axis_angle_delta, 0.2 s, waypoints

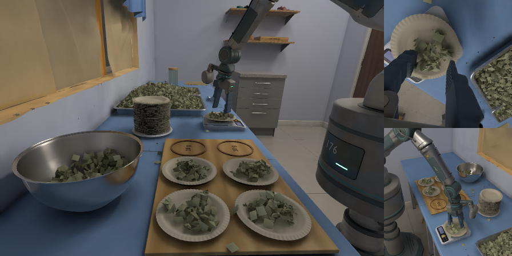R 436 -508 94, 15 -19 -97, 61 -76 24, 64. Base. Camera 617 531 342, -6 -94 -33, -100 5 3

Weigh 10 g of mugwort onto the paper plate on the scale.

position: -0.9 2.0 2.0; gripper: 3.2
base: 0.0 -0.1 0.0
